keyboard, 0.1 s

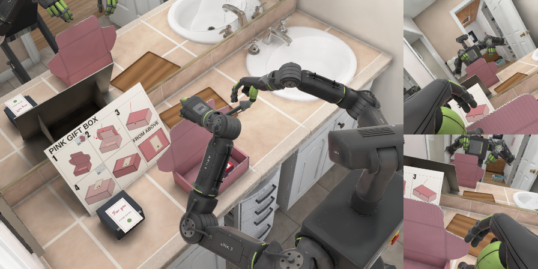R 68 1108 1038, -44 87 -23, -60 -9 80, 32, tips 15 23 125, 23 71 126, 6 71 125, -10 41 66, -21 39 60. L -89 1032 930, -27 86 43, 60 50 -62, 33, tips 15 -23 125, 23 -71 126, 6 -71 126, -10 -40 67, -21 -39 59. Base. Camera 1356, -5 77 63, 100 6 0

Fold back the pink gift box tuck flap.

R> a5 f8 w11 k2 e3 j1 x1
